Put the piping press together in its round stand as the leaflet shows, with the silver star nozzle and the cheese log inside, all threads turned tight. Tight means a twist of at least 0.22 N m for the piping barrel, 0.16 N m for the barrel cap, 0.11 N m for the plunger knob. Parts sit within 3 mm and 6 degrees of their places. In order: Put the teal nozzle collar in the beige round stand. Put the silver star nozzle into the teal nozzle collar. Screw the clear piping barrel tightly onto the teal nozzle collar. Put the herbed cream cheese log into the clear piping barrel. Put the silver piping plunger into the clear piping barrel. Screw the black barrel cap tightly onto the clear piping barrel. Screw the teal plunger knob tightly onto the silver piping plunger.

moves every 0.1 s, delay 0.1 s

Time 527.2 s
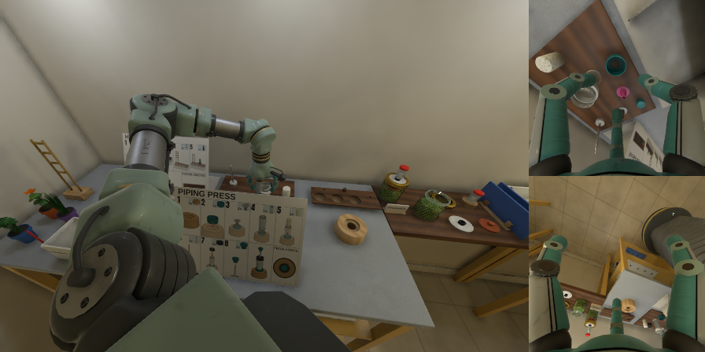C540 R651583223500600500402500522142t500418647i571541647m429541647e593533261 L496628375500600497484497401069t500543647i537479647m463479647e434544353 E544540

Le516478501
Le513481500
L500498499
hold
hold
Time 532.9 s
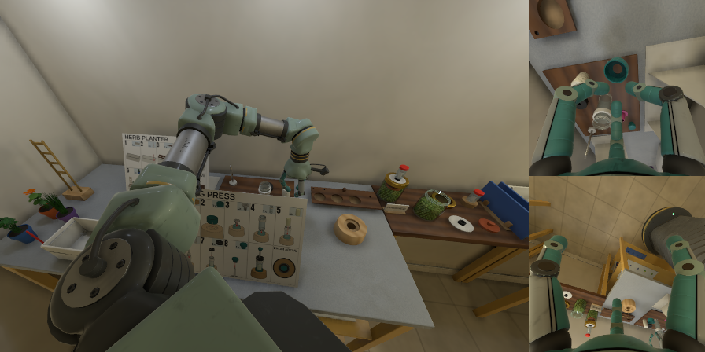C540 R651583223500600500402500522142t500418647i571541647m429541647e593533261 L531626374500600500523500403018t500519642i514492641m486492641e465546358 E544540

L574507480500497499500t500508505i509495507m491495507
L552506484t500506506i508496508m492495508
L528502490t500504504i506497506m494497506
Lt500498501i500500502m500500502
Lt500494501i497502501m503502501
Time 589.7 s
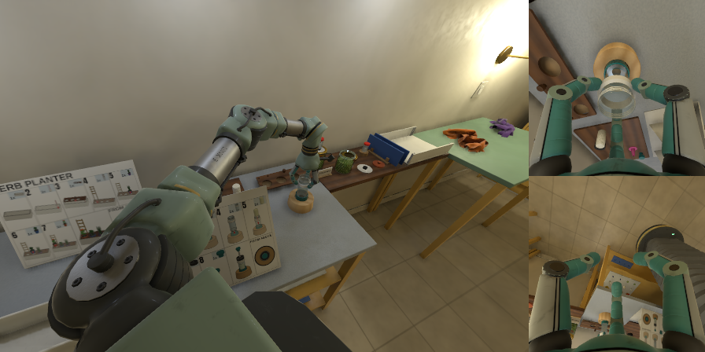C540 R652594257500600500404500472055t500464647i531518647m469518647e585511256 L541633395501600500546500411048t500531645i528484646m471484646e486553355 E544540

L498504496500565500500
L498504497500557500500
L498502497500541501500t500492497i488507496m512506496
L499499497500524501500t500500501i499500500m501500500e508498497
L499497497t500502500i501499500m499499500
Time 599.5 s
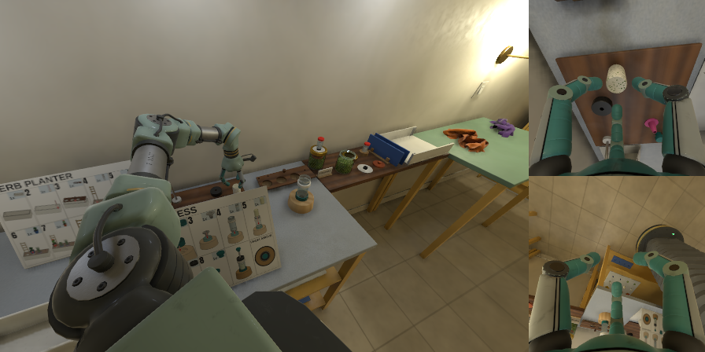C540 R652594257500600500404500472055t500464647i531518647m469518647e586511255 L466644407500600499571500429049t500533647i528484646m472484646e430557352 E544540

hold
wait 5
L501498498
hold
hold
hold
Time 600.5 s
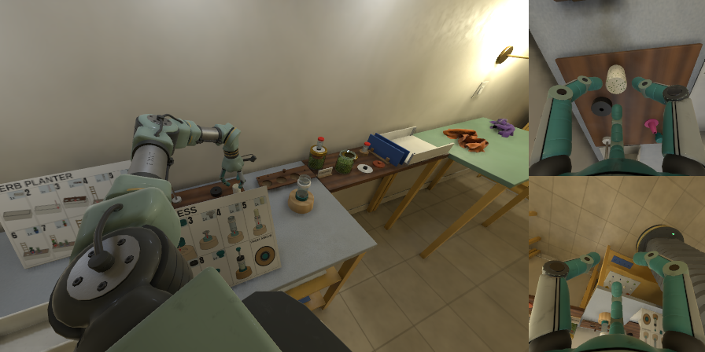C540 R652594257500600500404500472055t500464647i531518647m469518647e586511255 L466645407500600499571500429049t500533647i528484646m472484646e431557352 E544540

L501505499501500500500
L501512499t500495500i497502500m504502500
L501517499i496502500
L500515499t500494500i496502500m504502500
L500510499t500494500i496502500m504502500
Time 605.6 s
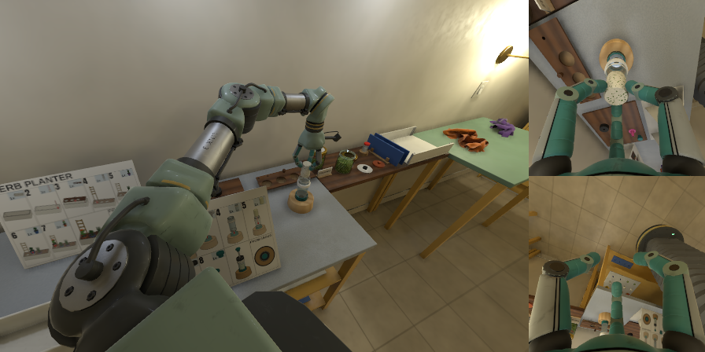C540 R652594257500600500404500472055t500464647i531518647m469518647e585510256 L541611394500600500552500415032t500522647i521488646m479487646e482541355 E544540

L499523498
L499523498
L500521497
L500517497
L500510497
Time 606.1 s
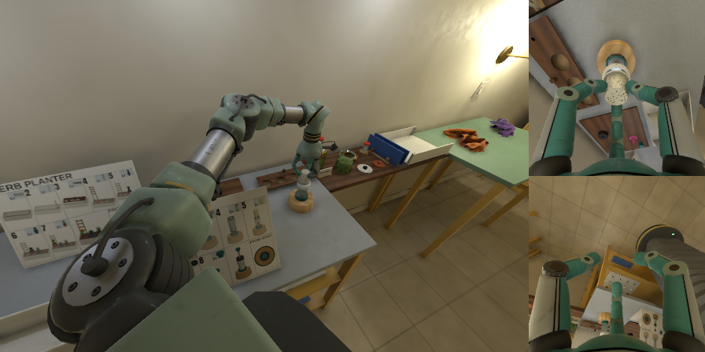C540 R652594257500600500404500472055t500464647i531518647m469518647e585510255 L541621394501600500552499415032t500522647i521488646m479487646e482547355 E544540

hold
L499500498i489505496
hold
hold
hold
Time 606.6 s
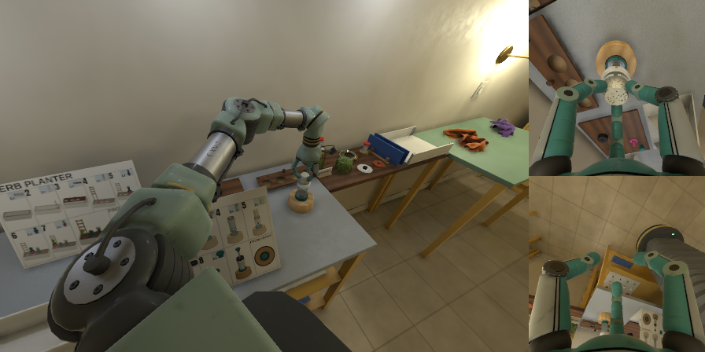C540 R652594257500600500404500472055t500464647i531518647m469518647e585510255 L541624394501600500552499415031t500522647i521488646m478488646e482549355 E544540

Lt500495498i495503498m505504498
L500497498t500501500i500501500m501500500
Lt500502500i501499500m499499500
Lt500503500i502499500m498499500
Lt500503500i503498500m497498500
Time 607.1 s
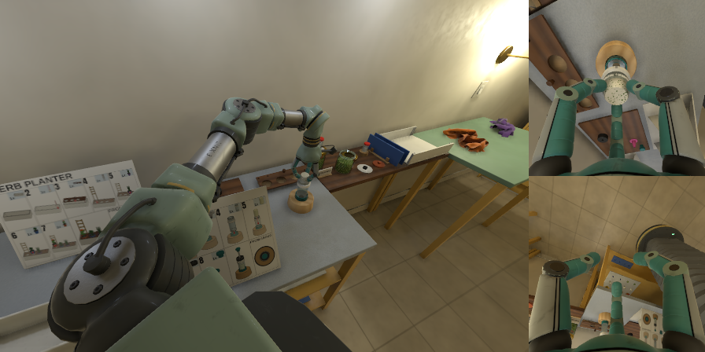C540 R652594257500600500404500472055t500464647i531518647m469518647e585510255 L541624394501600500552499415035t500525647i522487647m477487647e483548355 E544540

L499496498t500508500i507496500m494496500
L499490498i505497500m496497500
L499483498i504498500
L499479497m499500500
L499481497
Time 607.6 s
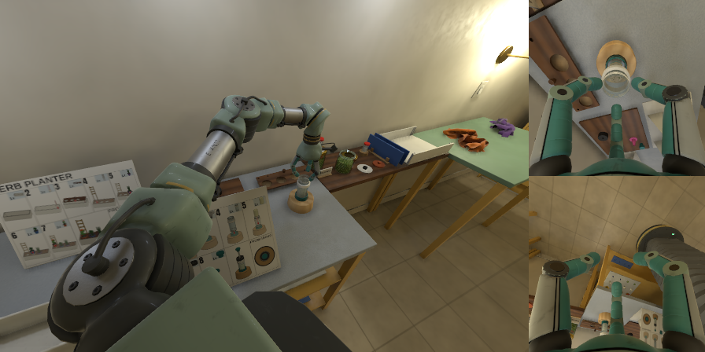C540 R652594257500600500404500472055t500464647i531518647m469518647e585510255 L541621394501600500552499415049t500533647i528484647m472483647e482547355 E544540

L499487497
L500492498
hold
hold
hold
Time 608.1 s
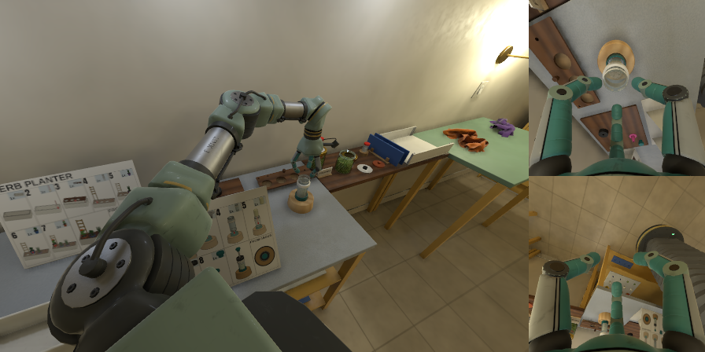C540 R652594257500600500404500472055t500464647i531518647m469518647e585510256 L541617394501600500552499415049t500533647i528483647m472484647e482544355 E544540

hold
L493488498500499500500t500491500i493504500m508504500
L485479498500498500500t500487500i490506500m511506500
L465474499500495500500i490506500
L444476499500492500500t500496498i495503498m505503498
L428483499500490500500t500498500i498501500m502502500
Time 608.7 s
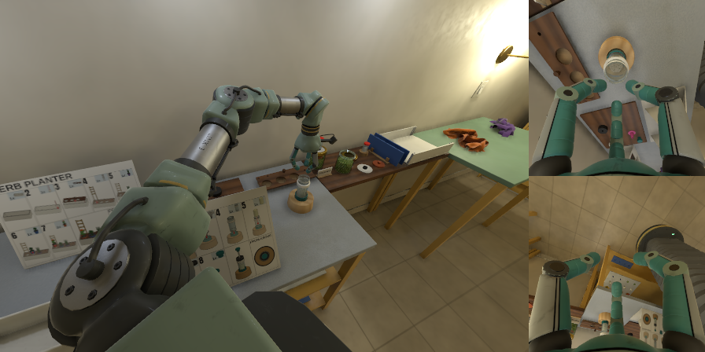C540 R652594257500600500404500472055t500464647i531518647m469518647e584510255 L537612394501600500554499416029t500522647i521488647m480488647e477541356 E544540

L420488499500489500500i498501500
L418494499500488501500i499501501
L418497499499488501500
L419499499499488501500
L419500499499488500500
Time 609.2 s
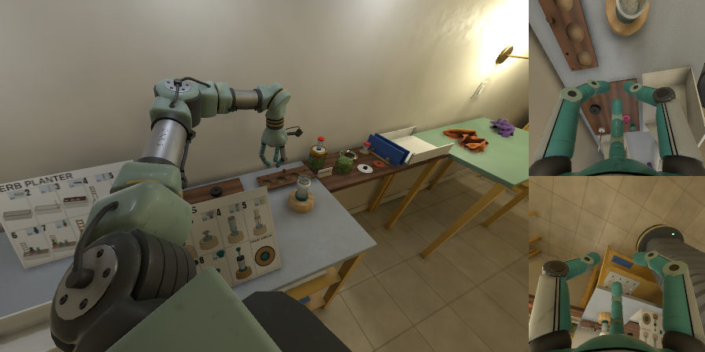C540 R652594257500600500404500472055t500464647i531518647m469518647e585510255 L505607395501600500567500426024t500520647i518490647m482490647e446538355 E544540

L419501499500488500500
L418502499500488501500
L418503499500488501500
L418504499500488501500
L419505499500488501500
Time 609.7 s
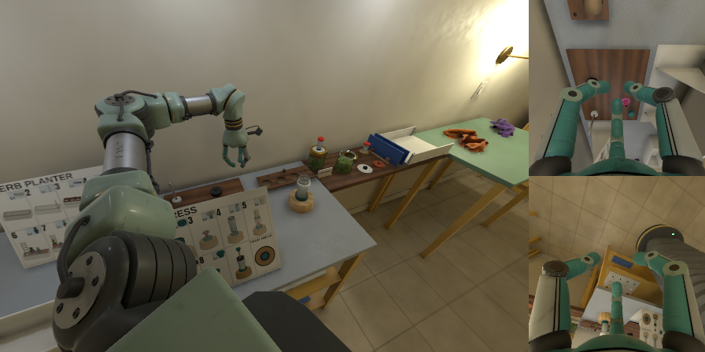C540 R652594257500600500404500472055t500464647i531518647m469518647e586511255 L470608396501600500579499439024t500520647i517490647m482490647e419545346 E544540

L419506499500488501500
L419506500500488501500
L419507500500488501500
L419509499500489501500
L419511499500489501500
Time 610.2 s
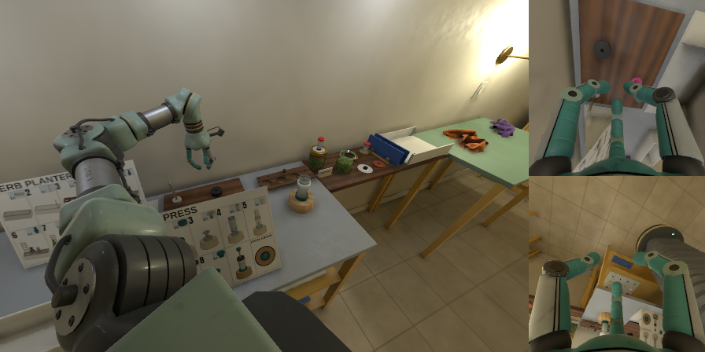C540 R652594257500600500404500472055t500464647i531518647m469518647e586511255 L436612397501600500588499453024t500520647i517490647m482490647e402557334 E544540

L420514499500489501500
L424518499500489501500
L435523499500490501500
L449527499500492501500
L469526499
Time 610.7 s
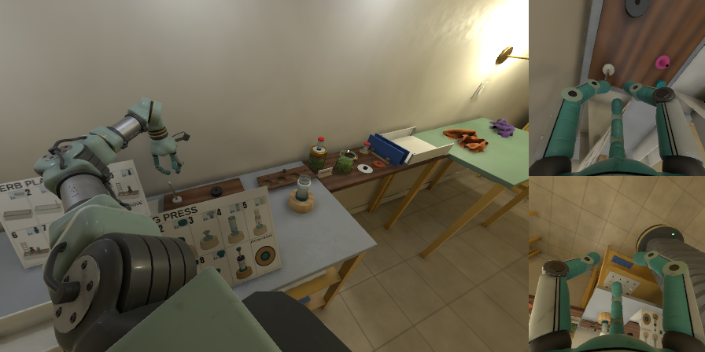C540 R653594257500600500404500472055t500464647i531518647m469518647e587511256 L404619397501600500595499468024t500520647i517490647m482490647e395564327 E544540

L484523498
L495514498
L499506498
hold
hold
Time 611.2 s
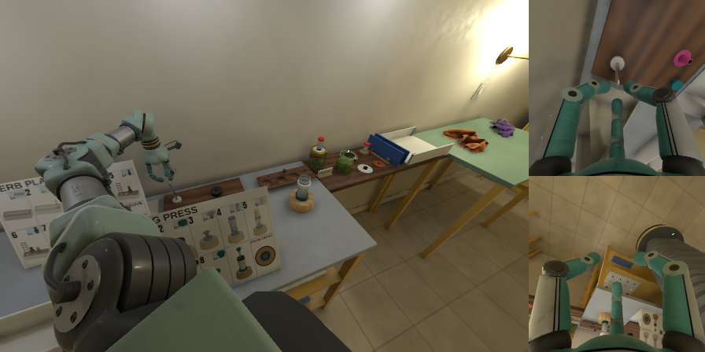C540 R653594257500600500404500472055t500464647i531518647m469518647e587511255 L396628398500600500596500472024t500520647i517490647m482490647e395565327 E544540

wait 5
L501498498
hold
hold
hold
L502505498
L503514498e503495503
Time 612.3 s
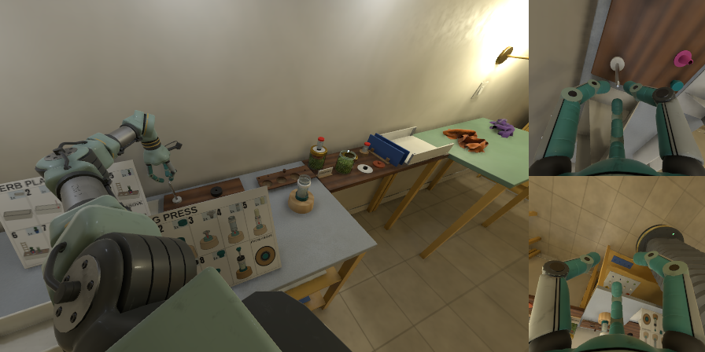C540 R653594257500600500404500472055t500464647i531518647m469518647e586511256 L396628398500600500596500472024t500520647i517490647m482490647e395565327 E544540

L503522498e505496505
L502526497t500495500i496502500m504502500e506494508
L501523498t500494500m505502500e507494508
L500519497t500494500i495502500m505503500e506494507
L500511497t500494500i495503500m505503500
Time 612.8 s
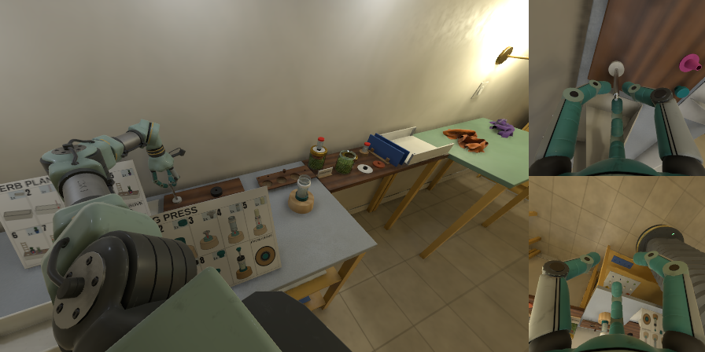C540 R653594257500600500404500472055t500464647i531518647m469518647e586511256 L397638398500600499596500472018t500516647i515491647m485491647e396563329 E544540

Lt500494500i495503500m505503500
Lt500494500i495503500m505503500
Li495503500
Lt500496497i495503497m506503496
Lt500490494i488507492m514508491
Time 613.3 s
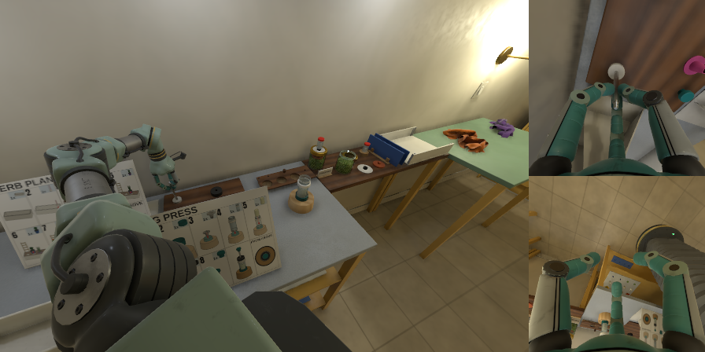C540 R653594257500600500404500472055t500464647i531518647m469518647e586511256 L397641398500600500596500472007t500510648i510494648m489494648e397563329 E544540

L500499498t500485491i482510487m519511487
L500498498t500488493i486508490m515509490
Li486508491
Lt500489494
hold
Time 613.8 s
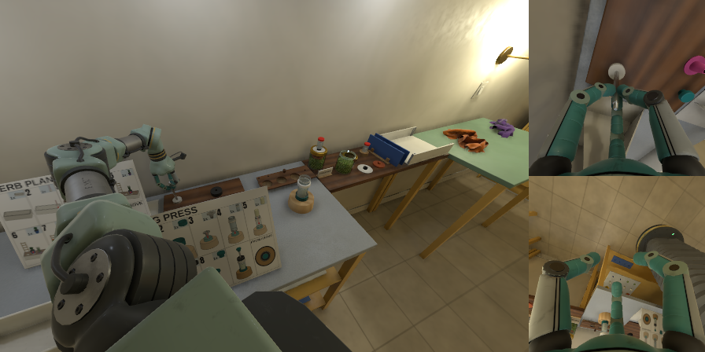C540 R653594257500600500404500472055t500464647i531518647m469518647e586511255 L397641398500600500596500472004t500509646i509495646m490495647e397563329 E544540

hold
L504486497
L511473497500502500500
L529461497500504500500
L547455497500507500500
L563455497500510500500t500488494i485508491m516509490
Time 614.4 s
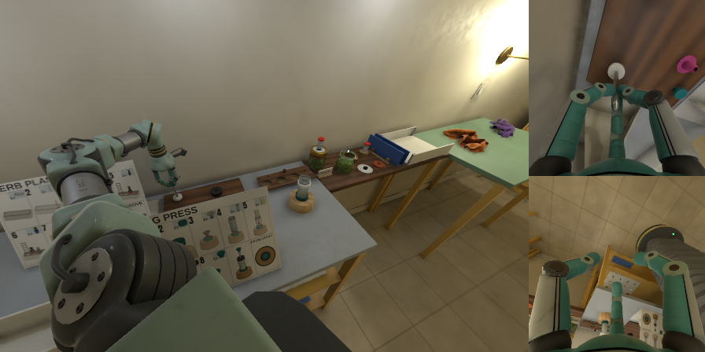C540 R653594257500600500404500472055t500464647i531518647m469518647e587511255 L400635397500600500595500470004t500509646i509495646m490495647e396563328 E544540

L572459497500511500500t500487493i483509489m518510488
L577463497500512500500t500485492i481510488m520511487
L578467497500512500500t500484491i480511487m521512486
L579470497500513500500
L579471496500513500500t500485491
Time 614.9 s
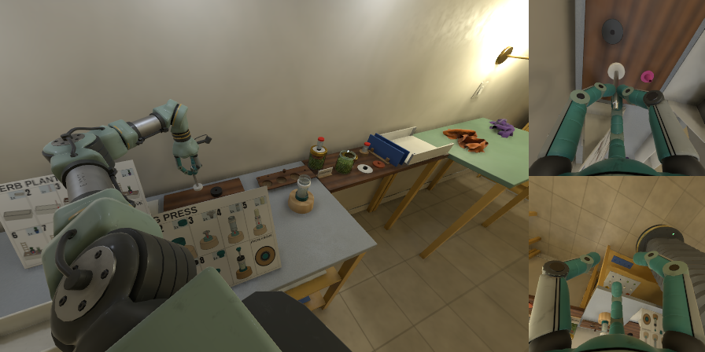C540 R653594257500600500404500472055t500464647i531518647m469518647e586511256 L429618397500600500590500456004t500508646i509495646m491495647e400558332 E544540

L580472496500513500500
L581473496500513499500
L581475496500513499500
L581476497500512499500
L581476497499512500500e560477528
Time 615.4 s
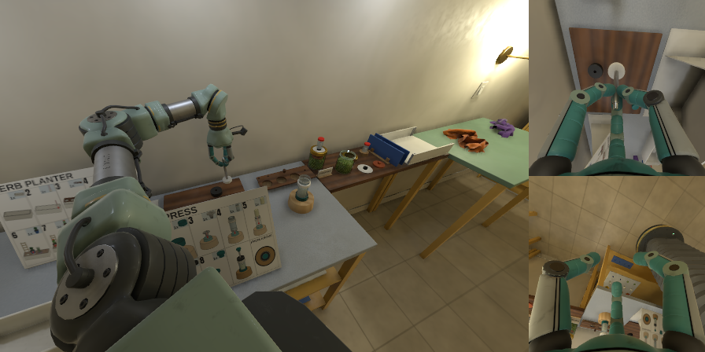C540 R652594257500600500404500472055t500464647i531518647m469518647e586511255 L463608396500600500580501439004t500508646i509495646m490495647e415550344 E544540

L581476497500513500500e564475525
L581477496500513500500e568478522
L581478496500513500500e570481517
L582480496500513499500
L582481496500513499500
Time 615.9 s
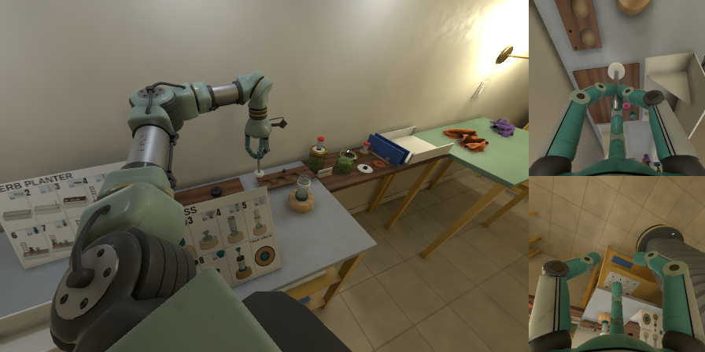C540 R652594257500600500404500472055t500464647i531518647m469518647e586511255 L497599396499600500567500426004t500508646i509495646m490495647e440541354 E544540

L582484496501513499500
L580487496501513500500
L573494496501511500500
L561502496500509500500
L539511497500506499500
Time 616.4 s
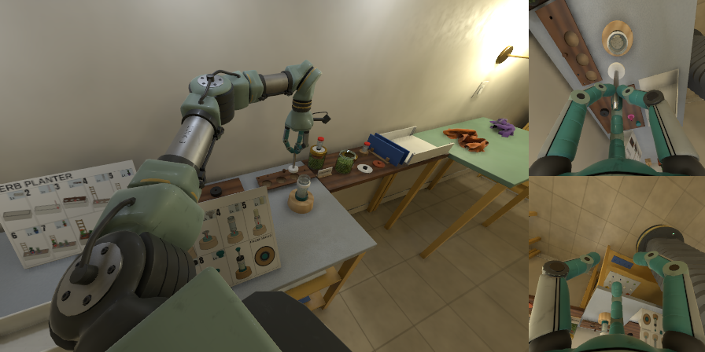C540 R652594257500600500404500472055t500464647i531518647m469518647e585511255 L531593395499600500552500415004t500508646i509495646m490495647e472536355 E544540

L519515498
L505513499
hold
hold
hold
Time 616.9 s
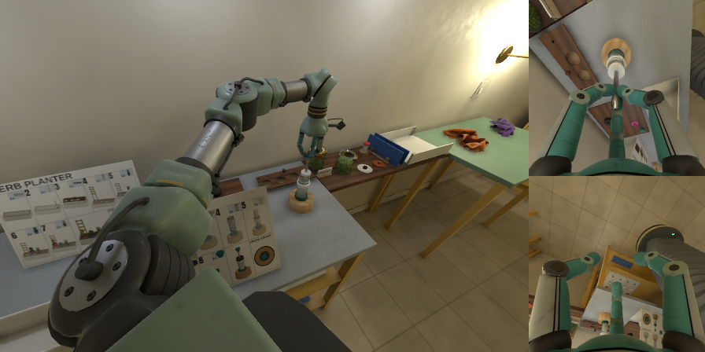C540 R652594257500600500404500472055t500464647i531518647m469518647e585510255 L541598395500600499547500412004t500508646i509495646m490495647e482539354 E544540

hold
hold
hold
hold
hold
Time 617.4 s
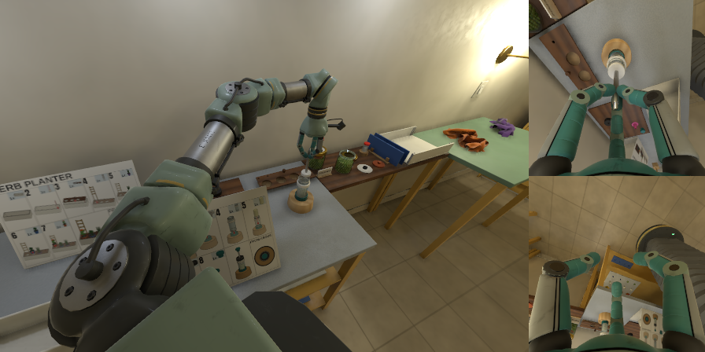C540 R652594257500600500404500472055t500464647i531518647m469518647e585510255 L541599395500600500548500412004t500508646i509495646m490495647e482539354 E544540

hold
Lt500486492i480510486
L498499497
hold
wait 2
L499505497501500501500
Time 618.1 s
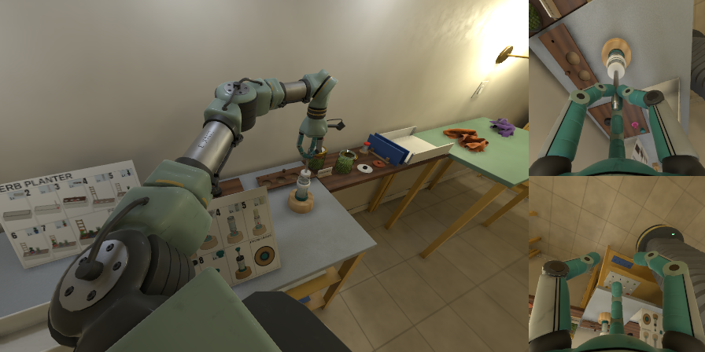C540 R652594257500600500404500472055t500464647i531518647m469518647e585510255 L541599395500600500548500412004t500508646i509494646m490495647e482539354 E544540

L499511496501500502500
L499518496
L500520497
L500522497
L500521498
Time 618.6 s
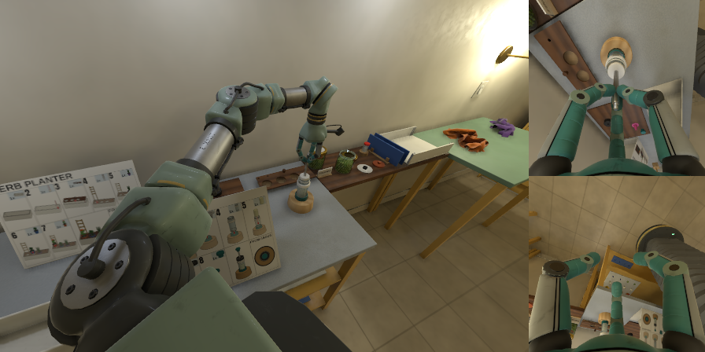C540 R652594257500600500404500472055t500464647i531518647m469518647e585510256 L541604394498600500548501412004t500508646i509494646m490495647e482542355 E544540

L499522498
L499521498501500500500
L499519497
L499516497
L499510498
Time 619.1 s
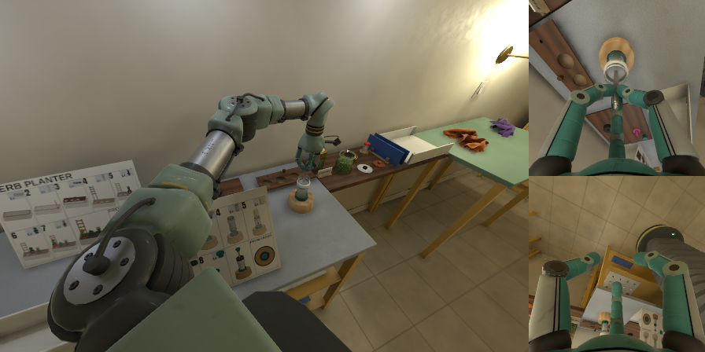C540 R652594257500600500404500472055t500464647i531518647m469518647e585510255 L541614394498600501547502412004t500508646i509494646m490495647e482547355 E544540

hold
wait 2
Lt500489494i485508490m517509489
L500497497t500496498i495503497m506503497
Lt500501500i501500500m499500500
Lt500502500i501499500m498499500
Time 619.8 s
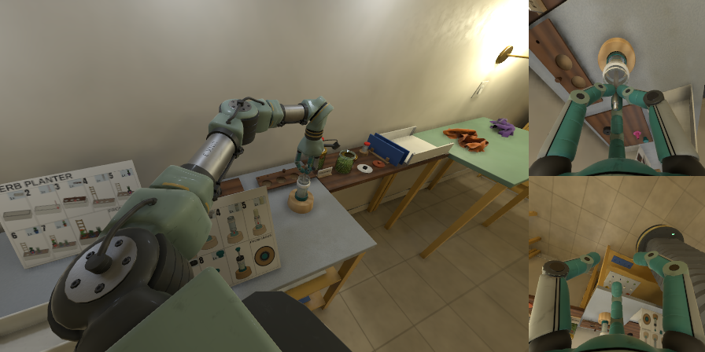C540 R652594257500600500404500472055t500464647i531518647m469518647e585510256 L541617394498600501547502412005t500509646i510494646m490494647e482549356 E544540

Lt500503500i502498500m497499500
Lt500504500i503498500m497498500
L499498498t500508500i507496500m494496500
Li506497500m496497500
Lt500505500i503499500
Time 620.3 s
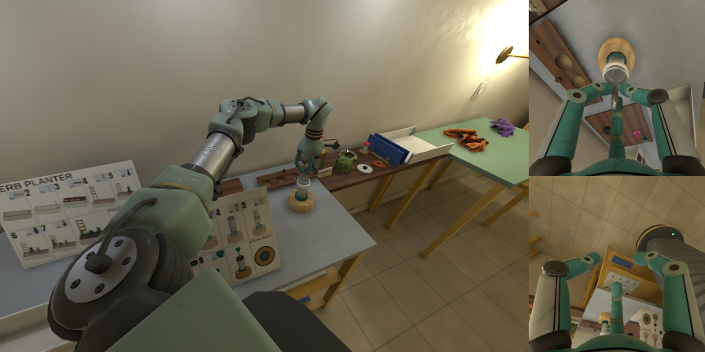C540 R652594257500600500404500472055t500464647i531518647m469518647e585510256 L541616394498600501547502412015t500514647i513492647m486492647e482549356 E544540

L499496498i501500500
L500485498
L498472498500499500500t500505500i504498500m496498500
L491461499500493500500t500513500i511494500m489494500
L479459501500484500500t500521500i518490500m482490500
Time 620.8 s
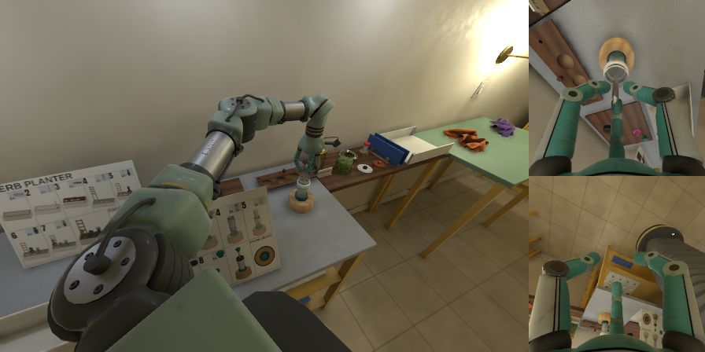C540 R652594257500600500404500472055t500464647i531518647m469518647e585510255 L541613394498600501548502412024t500520647i517490646m483490647e482547355 E544540

L461470504500469500500t500518500i516491500m484491500
L446486506500456499500
L435504508501447499500i505497500
L430515509501443499500
L429522509500441500500
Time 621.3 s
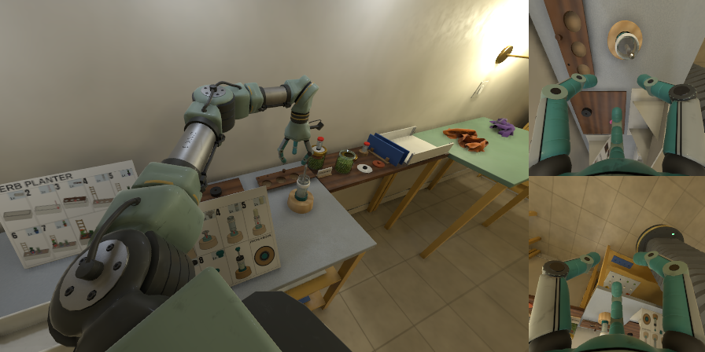C540 R652594257500600500404500472055t500464647i531518647m469518647e585510256 L525603397499600501582502442066t500542647i535480647m465480647e466542357 E544540

L430526509500441500500
L431528508500441500500
L431529508501441500500
L430530508501441499500
L429530509501441499500
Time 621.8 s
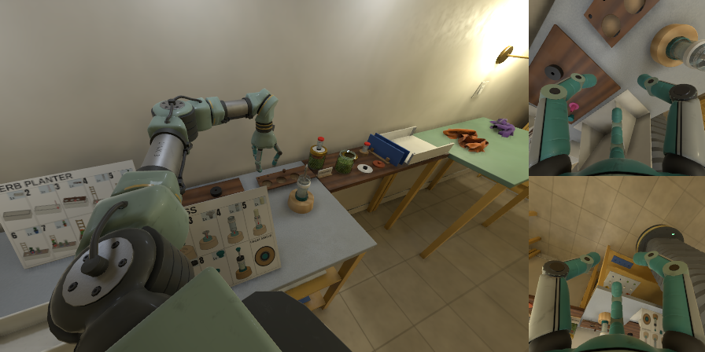C540 R652594257500600500404500472055t500464647i531518647m469518647e585511255 L495614401499600500597501524067t500542647i536479647m464479647e442550355 E544540

L429532509500442499500
L430533509500442500500
L430535509500442500500
L431537509500442500500
L434540508500444500500
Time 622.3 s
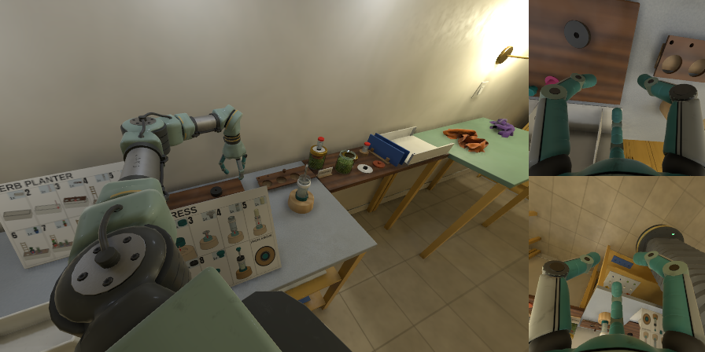C540 R652594257500600500404500472055t500464647i531518647m469518647e586511255 L466629406500600500546500589067t500542647i536479647m464479647e425558350 E544540

L439542507501449500500
L450543506501458500500
L463540504501469500500
L479534502500482500500
L491525500
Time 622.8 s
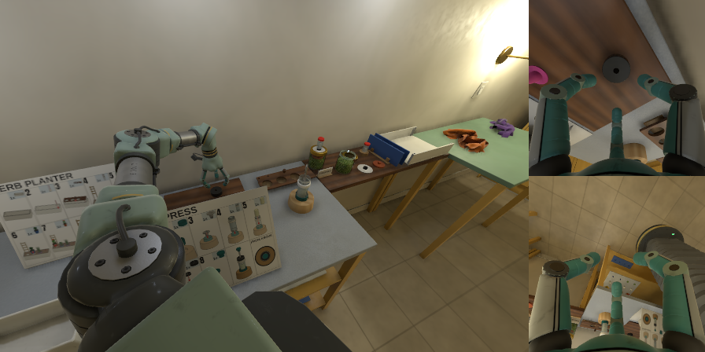C540 R652594257500600500404500472055t500464647i531518647m469518647e586511255 L442647410500600500478500597067t500542647i536479647m464479647e420564347 E544540

L497514498
L500506498
hold
L500499498501500500500
hold
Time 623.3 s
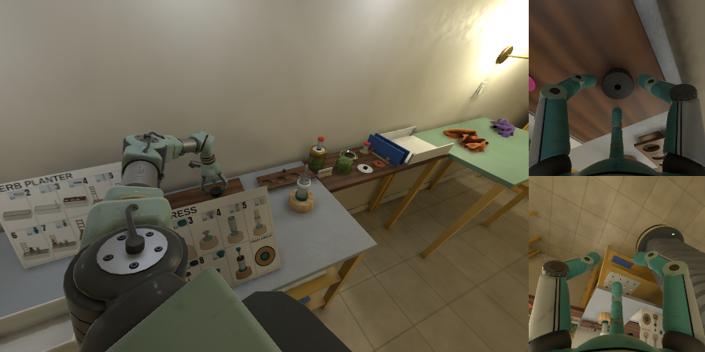C540 R652594257500600500404500472055t500464647i531518647m469518647e586511255 L440655410500600499471501596067t500542647i536479647m464479647e421568347 E544540

hold
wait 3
L501497498
hold
hold
hold
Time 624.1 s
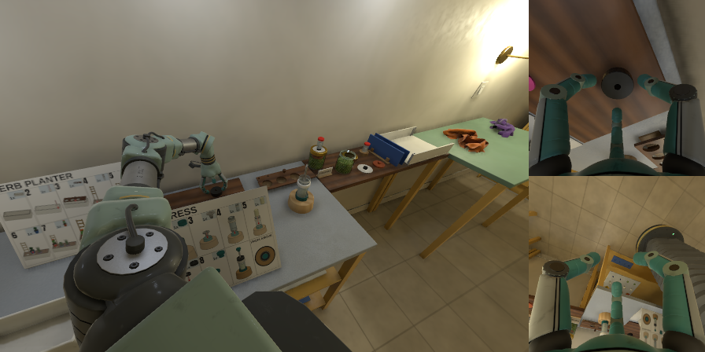C540 R652594257500600500404500472055t500464647i531518647m469518647e586511255 L440654410500600500471500596067t500542647i536479647m464479647e421568347 E544540

L502506499
L503514499500500501500t500496500i496502500m504502500
L503519498t500489500i491505500m505503500
L501518498
L500511498t500495500i495502500m505503500
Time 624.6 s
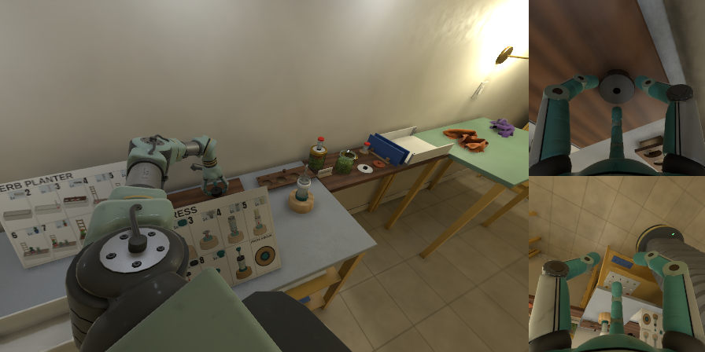C540 R652594257500600500404500472055t500464647i531518647m469518647e586511255 L441659410500600500471500596057t500535647i531482647m467481647e424570348 E544540

Li499500500m502501500
Lt500492497i489506496m513507496
Lt500483494i480512491m521512491
Lt500481493i477513490m524513490
Lt500483494i479512491m522512491
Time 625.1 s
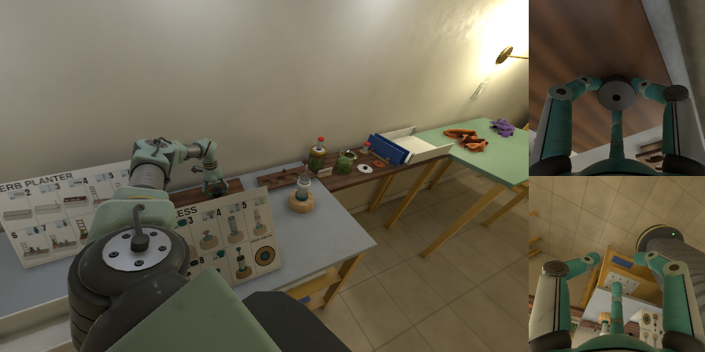C540 R652594257500600500404500472055t500464647i531518647m469518647e586511255 L440662410500600500471500596049t500531646i528484646m470483646e425572348 E544540

Li479511492
Lt500485495i480511492m520512492
hold
Lm520511492
Li481510492
hold
L502492498500499500500
L504480498500498500500
L514465496500493500500
L527451494500486500500
L543444491500478500500
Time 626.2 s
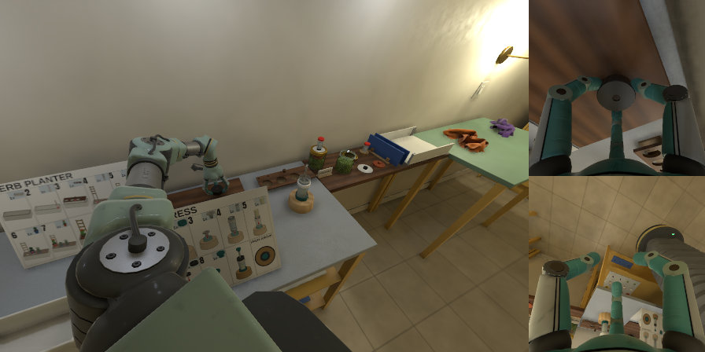C540 R652594257500600500404500472055t500464647i531518647m469518647e586511255 L442657410500600500468500595049t500531646i528484646m470483646e423569348 E544540

L554443489500472500500
L561446488500468500500
L565449488500467500500
L567451488500465500500
L568453488500465500500
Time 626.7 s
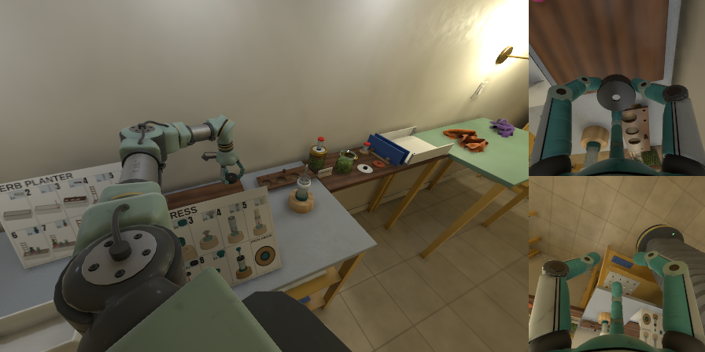C540 R652594257500600500404500472055t500464647i531518647m469518647e586511255 L464635407500600500434500576049t500531646i528484646m470483646e424561349 E544540

L569454487500464500500e540484516
L570455487500464500500
L571456487500463500500
L571457487500463500500
L572459487500462500500
